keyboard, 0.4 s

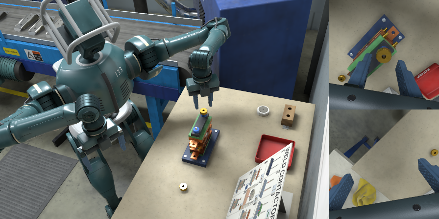R -270 799 644, 0 100 0, 80 0 60, 110. L 50 874 923, 0 100 0, 99 0 15, 42. Base. Camera 1076, -8 69 72, 99 11 0

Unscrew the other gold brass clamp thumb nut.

L> f3 e2
